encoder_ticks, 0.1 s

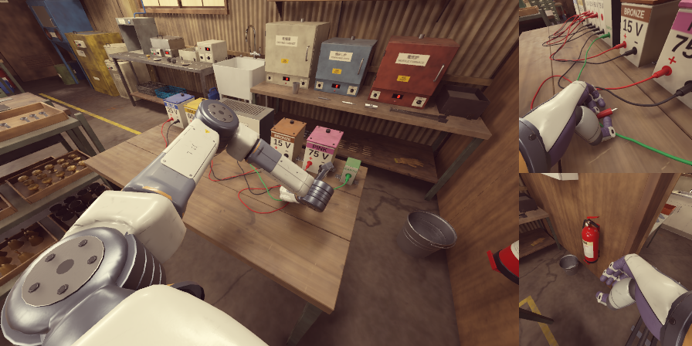R joints 113 66 -89 126 -116 95 -58, 525 -289 302, 42 28 -86, 55 -84 0, 22, tips 15 29 124, 21 65 126, 4 65 125, -12 66 122, -28 68 109. L joints 93 32 -124 100 -130 89 0, 597 256 -1, 50 1 -86, 0 -100 -1, 11, tips 17 -28 107, 17 -65 108, 7 -43 74, -10 -41 66, -22 -39 60. Torso joints 668. Base. Head 39 41. Camera 116 52 548, 59 47 -66, 62 -78 0
3330,2805,1039,3482,733,3124,1387,22,15,29,124,21,65,126,4,65,125,-12,66,122,-28,68,109,3105,2414,636,3183,568,3058,2045,11,17,-28,107,17,-65,108,7,-43,74,-10,-41,66,-22,-39,60,668,0,0,2048,2488,2517

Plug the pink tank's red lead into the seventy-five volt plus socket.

3330,2804,1038,3482,733,3124,1387,21,15,28,124,21,65,126,4,65,125,-12,66,122,-27,68,109,3102,2416,634,3193,564,3062,2054,4,17,-33,107,17,-61,108,7,-43,74,-10,-41,65,-22,-40,60,668,0,0,2048,2488,2517
